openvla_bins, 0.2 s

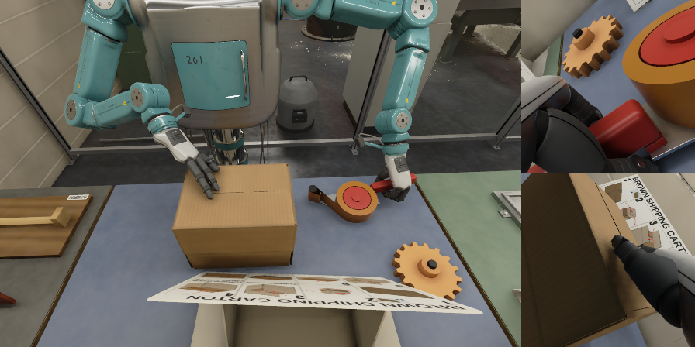R -168 24 633, 5 87 48, 66 33 -68, 30, tips 55 104 74, 27 144 97, 4 154 102. L 374 71 762, 3 70 71, -25 -68 69, 7, tips 37 -13 123, 20 -32 109, 5 -38 109. Base. Camera 616, -2 -70 -71

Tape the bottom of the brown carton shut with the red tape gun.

128 128 128 128 128 128 39 128 128 128 128 128 128 128 128 128 128 128 128 128 128 128 0 130 126 128 128 131 125 128 128 128 128 128 128
